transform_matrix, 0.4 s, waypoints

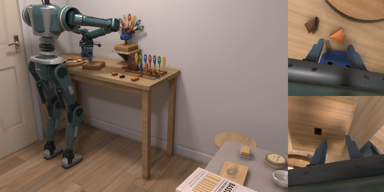R 262 -179 73, -1 1 -100, -72 -70 0, 44. L 492 102 51, -1 0 -100, -14 99 0, 56. Base. Camera -1414 -1844 643, 78 52 -36, 56 -83 0
right matrix: 0.698 -0.716 -0.006 0.262 -0.716 -0.698 0.009 -0.179 -0.010 -0.002 -1.000 0.073; gripper: 0.044
left matrix: -0.991 -0.137 -0.012 0.492 -0.137 0.991 -0.003 0.102 0.012 -0.001 -1.000 0.051; gripper: 0.056
base: 0.000 0.000 0.000

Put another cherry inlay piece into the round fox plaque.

right matrix: 0.686 -0.728 -0.003 0.238 -0.728 -0.686 0.004 -0.341 -0.006 -0.001 -1.000 0.071
left matrix: -0.991 -0.137 -0.008 0.492 -0.137 0.991 -0.002 0.102 0.008 -0.001 -1.000 0.046
